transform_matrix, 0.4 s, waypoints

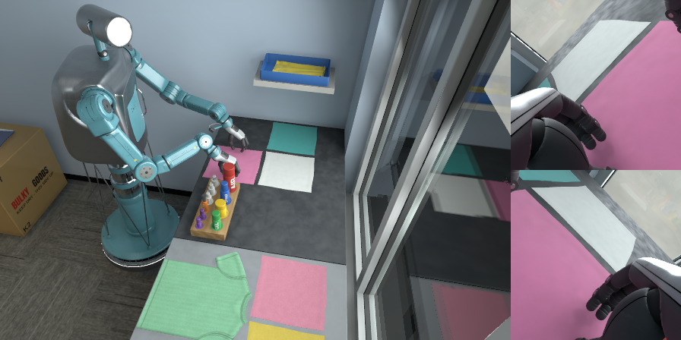R 531 -125 23, 1 0 -100, 98 -22 1, 34, tips 15 22 124, 21 71 125, 4 71 125. L 580 57 23, 1 -1 -100, -94 35 -1, 33, tips 15 -23 125, 22 -71 126, 4 -72 125. Base. Camera 529 -1372 1193, 7 73 -68, 100 -8 2
right matrix: 0.219 0.976 0.013 0.531 0.976 -0.219 0.002 -0.125 0.005 0.013 -1.000 0.023; gripper: 0.034; thumb: 0.015 0.022 0.124; index: 0.021 0.071 0.125; middle: 0.004 0.071 0.125
left matrix: -0.352 -0.936 0.009 0.580 -0.936 0.352 -0.007 0.057 0.003 -0.011 -1.000 0.023; gripper: 0.033; thumb: 0.015 -0.023 0.125; index: 0.022 -0.071 0.126; middle: 0.004 -0.072 0.125
base: 0.000 0.000 0.000

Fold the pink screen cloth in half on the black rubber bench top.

right matrix: 0.220 0.975 0.018 0.531 0.975 -0.220 -0.003 -0.125 0.001 0.018 -1.000 0.019; index: 0.021 0.072 0.125
left matrix: -0.352 -0.936 0.021 0.580 -0.936 0.352 -0.005 0.057 -0.003 -0.021 -1.000 0.019; index: 0.022 -0.070 0.126
